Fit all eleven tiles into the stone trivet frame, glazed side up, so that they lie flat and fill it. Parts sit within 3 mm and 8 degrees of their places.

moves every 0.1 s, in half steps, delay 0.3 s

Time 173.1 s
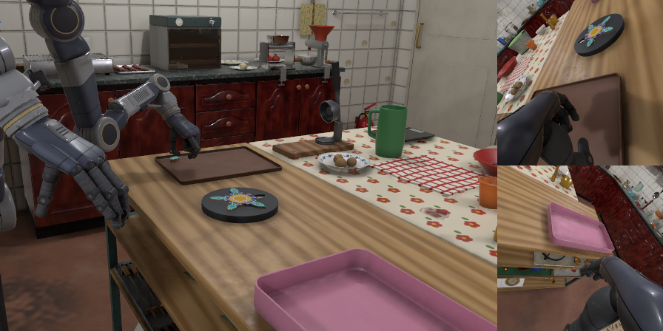C518 R442571413500600500600500492096t515488623i521606624m504606625r487607622l472604602e389584441 L451615619500600500413500549017t517476606i517430608m506457574r490459566l478461559e402583568

L484508529500502500500
L492506516
L495502506
hold
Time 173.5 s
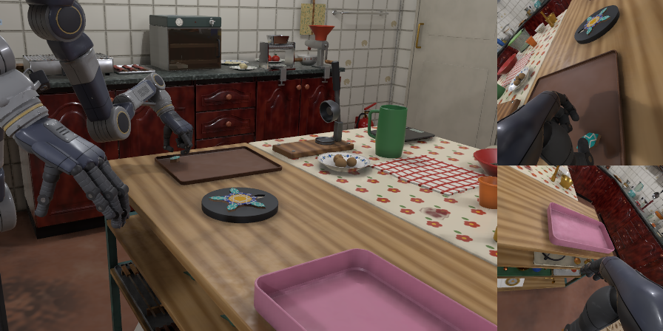C518 R442571413500600500600500492096t515488623i521606624m504606625r487607622l472604602e389584441 L444617633500600500414500551017t517476606i517430608m506457574r490459566l478461559e406580579

hold
hold
hold
hold
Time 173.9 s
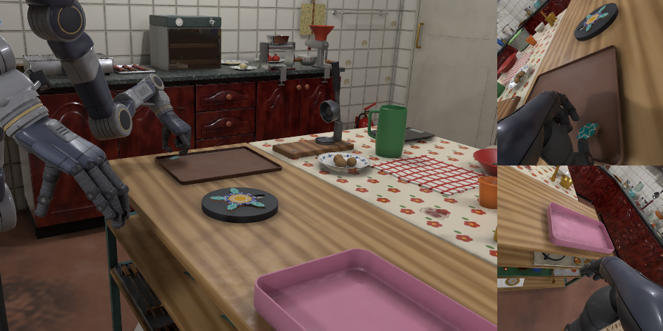C518 R442571413500600500600500492096t515488623i521606624m504606625r487607622l472604602e389584441 L443618635500600499414500552017t517476606i517430608m506457574r490459566l478461559e406579581

L500498497
hold
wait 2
L494510499
L494518499
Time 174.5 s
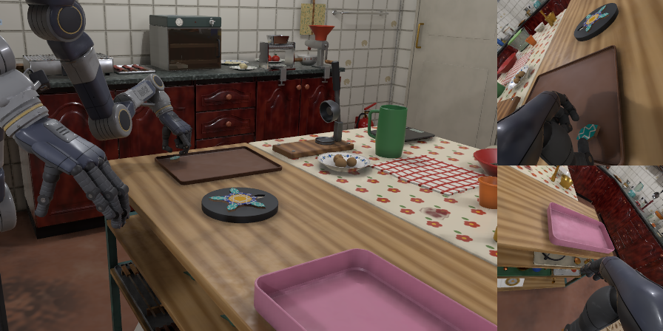C518 R442571413500600500600500492096t515488623i521606624m504606625r487607622l472604602e389584441 L443618635500600500414500552017t517476606i517430608m506457574r490459566l478461559e406579580

L496520498
L497518500t501496500i501505500
L497512500t501495500
L499506498i501505500
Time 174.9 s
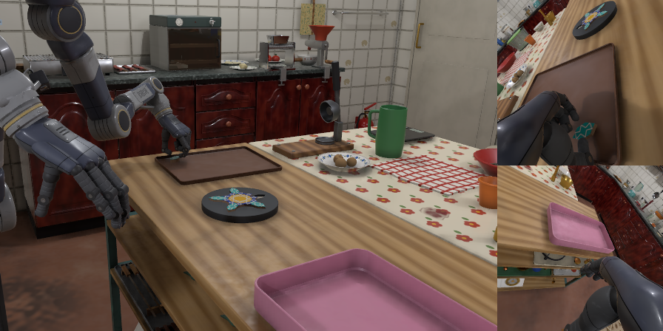C518 R442571413500600500600500492096t515488623i521606624m504606625r487607622l472604602e389584441 L442620635500600500414500552017t517476606i517430608m506457574r490459566l478461559e406579580

L499502498i500505500
L499502498t500498500i500505500
Lt500498500i501506500
Lt499501500i500502499
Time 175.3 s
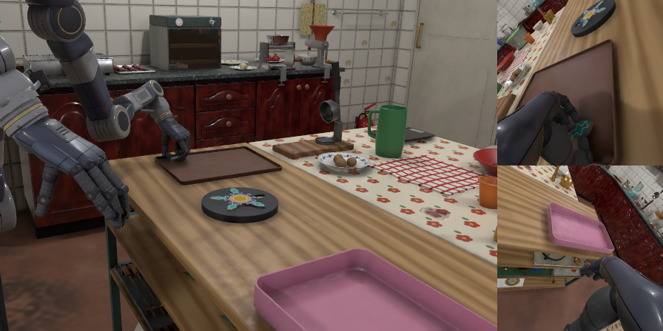C518 R442571413500600500600500492096t515488623i521606624m504606625r487607622l472604602e389584441 L442623635500600500414500552011t518472606i518435608m506457574r490459566l478461559e405579580

Lt500498499i501503498m500500498r500500498l501499499
Lt500498498m501500497r500500497l501499497
Lt500496498i500505498
Lt500497499i500505498m500500497r500500497
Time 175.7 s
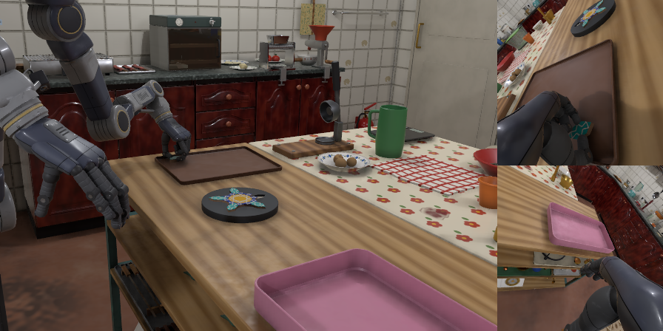C518 R442571413500600500600500492096t515488623i521606624m504606625r487607622l472604602e389584441 L442623635500600500414500552009t518472607i518438608m506457574r490459566l478461559e405579580

Lm500500497r500500497l500500498
Lm500500497l500500498
L498498501m500500497r500500497l500500498
L500486500m500500497l500499498
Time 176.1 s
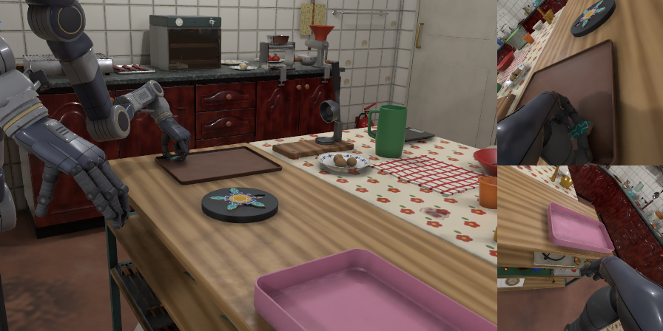C518 R442571413500600500600500492096t515488623i521606624m504606625r487607622l472604602e389584441 L442623635500600500414500552008t518470606i518438608m506457570r490459562l479460556e405580580

L500470497m500499498r500499498
L508464487502504499500t500499499i501504498
L519468475500506500500m500499501r500499501l500500501
L532474458500508500500m500500502
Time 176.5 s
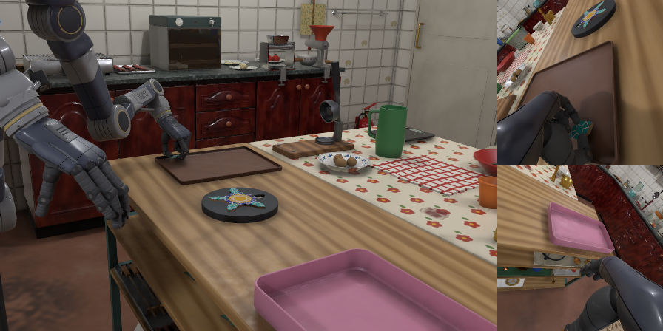C518 R442571413500600500600500492096t515488623i521606624m504606625r487607622l472604602e389584441 L442621635500600499414500552008t518470607i518438608m506457566r490459559l478460553e406579580

L544478442500510500500t499499499
L554486430500510500500
L559494427500510500500
L561500423500510500500
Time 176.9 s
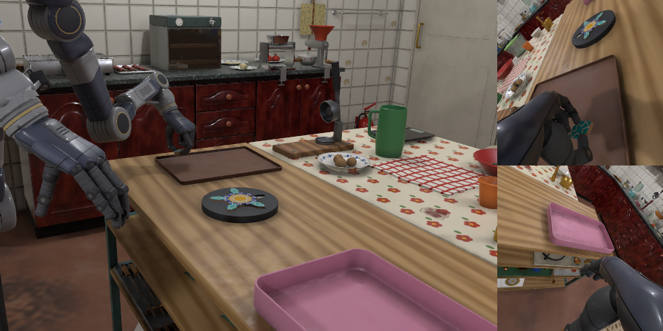C518 R442571413500600500600500492096t515488623i521606624m504606625r487607622l472604602e389584441 L448615628500600500417500556008t518470607i518438608m506456567r490458559l478459554e406580577

L561500423499510498500
L561498423499510498500
L561498423499510498500
L561500423500510500500
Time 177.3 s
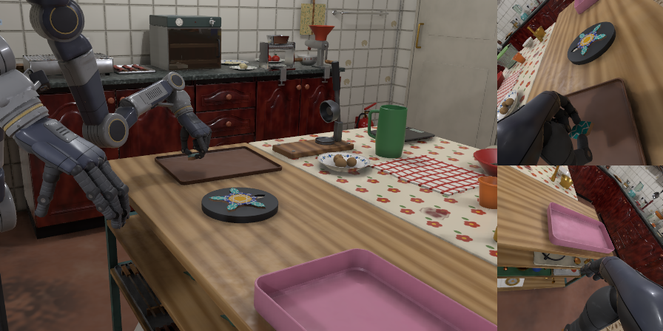C518 R442571413500600500600500492096t515488623i521606624m504606625r487607622l472604602e389584441 L462614611499600500422499562008t518470606i518438608m506456567r490458560l478459554e406582570

L561500423500510500500
L562500425499510498500
L562500425499510498500
L561498423500510497500
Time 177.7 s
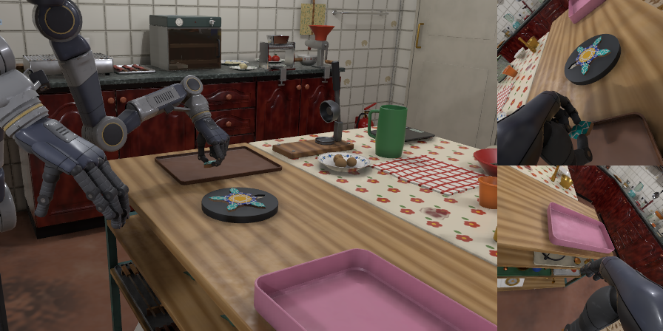C518 R442571413500600500600500492096t515488623i521606624m504606625r487607622l472604602e389584441 L476614594499600500427499569008t518470606i518438608m506456567r490458560l478459554e406583565

L561498423500510497500
L559498424500510500500t500498499
L560498426500510500500
L556500431499510498500i501505498m500500499
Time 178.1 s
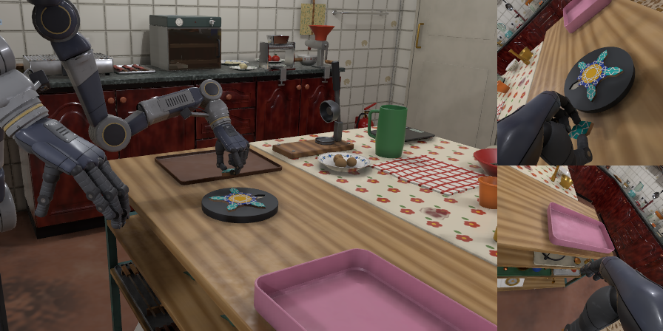C518 R442571413500600500600500492096t515488623i521606624m504606625r487607622l472604602e389584441 L490614577500600501433499574008t518470606i518438608m506456567r490458560l478459554e410582563

L549502438500510497500t500497498r500500499l501500499
L539504451500510497500m500500498r500500498
L528506463499508498500l500499498
L517506476499506498500t500498499
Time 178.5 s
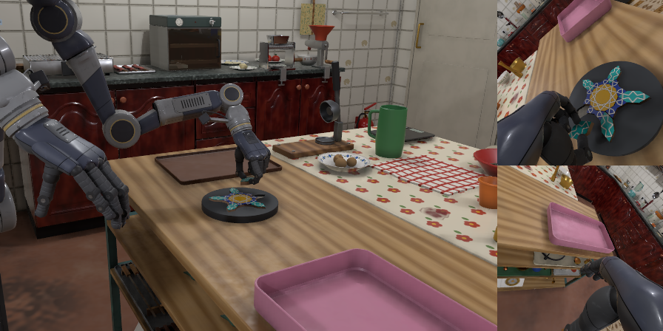C518 R442571413500600500600500492096t515488623i521606624m504606625r487607622l472604602e389584441 L503614561499600501439499579008t518470607i518438608m506456567r490458560l478459554e418578561

L508508487499504498500t500499499i500504498l500500501
L502514496m500500501r500500501
L500518500m500500502r500500502
L498512501
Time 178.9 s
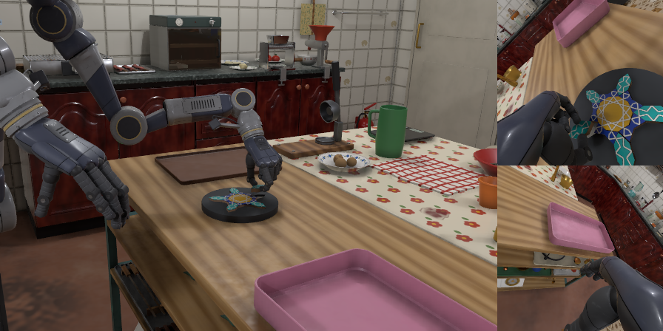C518 R442571413500600500600500492096t515488623i521606624m504606625r487607622l472604602e389584441 L509616553500600501444499583008t518470607i518438608m506456565r490458558l478459552e424575560

hold
hold
hold
hold
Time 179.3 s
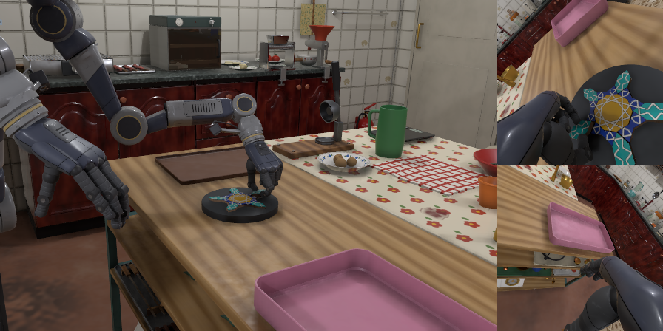C518 R442571413500600500600500492096t515488623i521606624m504606625r487607622l472604602e389584441 L509619553500600500444500583008t518470607i518438608m506456567r490458560l478459554e424575560

L493498497500502500500
L490498497500504500500
L493502497
L497506500
hold
L500502500
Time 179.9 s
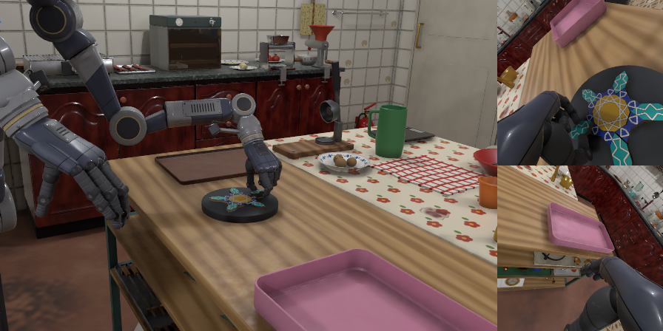C518 R442571413500600500600500492096t515488623i521606624m504606625r487607622l472604602e389584441 L508619553500600500445500584008t518470607i518438608m506456567r490458560l478459554e423576560

L500502500
L498504501
hold
hold
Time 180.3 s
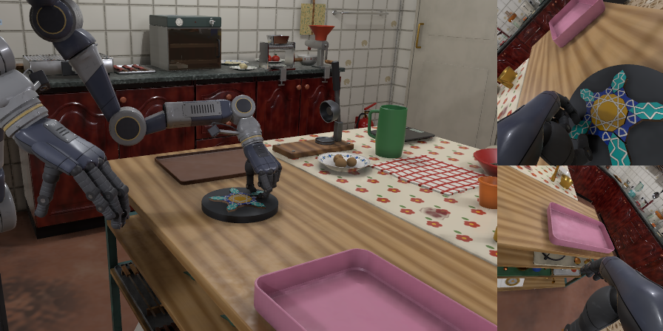C518 R442571413500600500600500492096t515488623i521606624m504606625r487607622l472604602e389584441 L508620552500600500445500584008t518470607i518438608m506456567r490458560l478459554e423576560

Lt499499499i500503499m500500501l500500501
Li500501500m500500501l500500501
Lt500501500i500499500m500500499l500500499
Lt500503500i500498500m500500499l500500499
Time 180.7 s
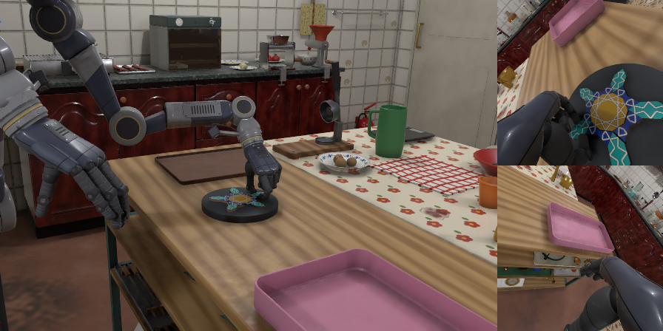C518 R442571413500600500600500492096t515488623i521606624m504606625r487607622l472604602e389584441 L508621552500600500445500584008t518470606i518438608m506456567r490458560l478459554e423576560

Lt500504500i499496500
Lt500504501i499496500
Lt500502500i499496500
Li499497501
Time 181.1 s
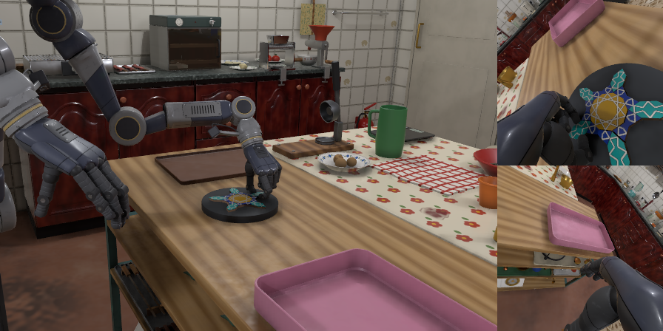C518 R442571413500600500600500492096t515488623i521606624m504606625r487607622l472604602e389584441 L508621553500600500445500584011t518472606i518437608m506456567r490458560l478459554e423576560

Li500497501
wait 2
L499484498t499507501i498489500m500500503r500500502l501501502e504496492
L499468498t498509501i498486500m500500505l501502503
L497464500t498507500i499492499m500500506r500500503
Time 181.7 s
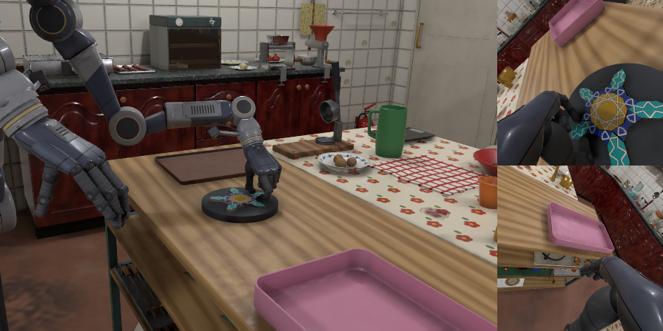C518 R442571413500600500600500492096t515488623i521606624m504606625r487607622l472604602e389584441 L508621553500600500445500584015t518475606i517432608m506456567r490458560l478459554e423576560

L496462501i500499499l500501503
L494446499i500503500r500500502
L494430495i500502500m500500501r500500502
L494428495l500500501
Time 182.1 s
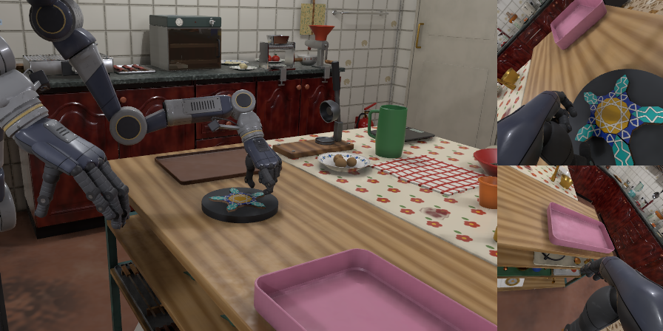C518 R442571413500600500600500492096t515488623i521606624m504606625r487607622l472604602e389584441 L508615552500600500445500584029t516482607i516420608m506456572r490458562l479461556e423575559

L495436496r500501501l500500501
L494454499r500501501
L496472498
L497488500r500501501
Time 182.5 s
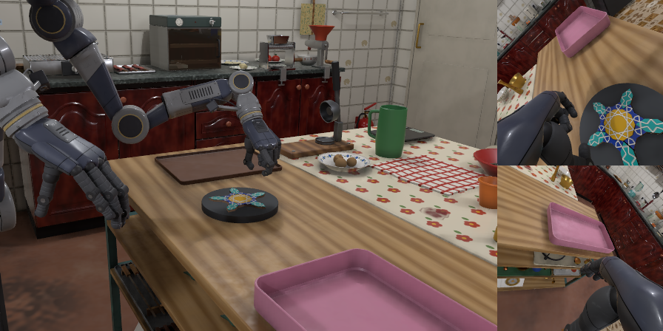C518 R442571413500600500600500492096t515488623i521606624m504606625r487607622l472604602e389584441 L507602552500600500445500584028t516483607i516423607m506456574r490458564l478461558e425574559

hold
hold
hold
hold
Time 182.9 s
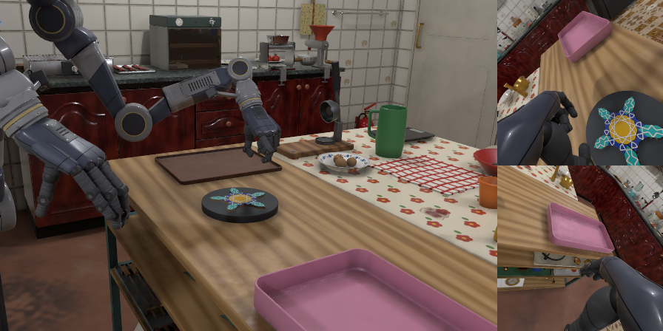C518 R442571413500600500600500492096t515488623i521606624m504606625r487607622l472604602e389584441 L507595551500600500445500584028t516483607i516423607m506456574r490460565l478461559e427573559

hold
hold
hold
hold
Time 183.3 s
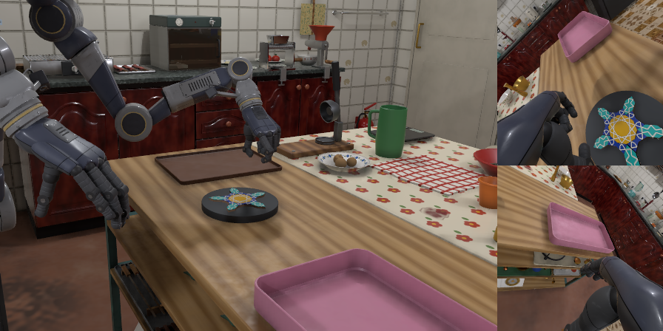C518 R442571413500600500600500492096t515488623i521606624m504606625r487607622l472604602e389584441 L507595551500600500445500584028t516483607i516423607m506456574r490460566l478461559e427573559

L498498501
hold
hold
hold
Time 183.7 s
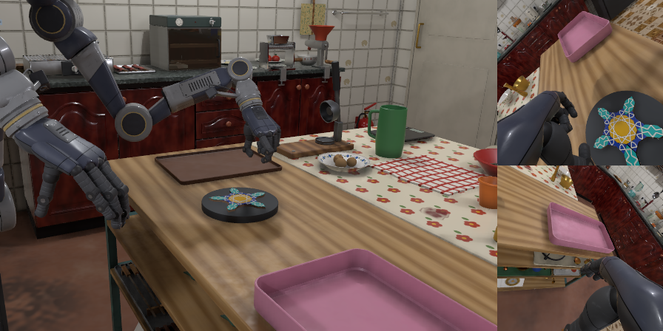C518 R442571413500600500600500492096t515488623i521606624m504606625r487607622l472604602e389584441 L507595551500600500445500584028t516483607i516423607m506456574r490460566l478461559e427573559

done
